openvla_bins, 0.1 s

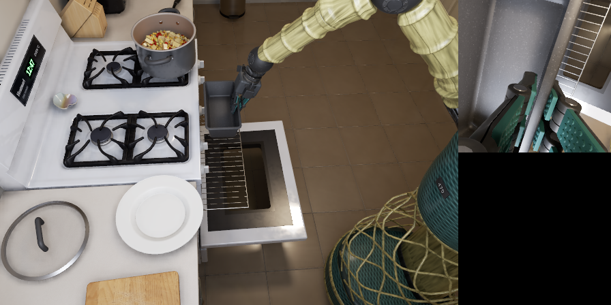R 24 -175 1311, -35 57 74, 93 15 33, 9. Camera 1628, 2 -58 -81

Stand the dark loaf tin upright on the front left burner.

116 127 115 128 128 128 0
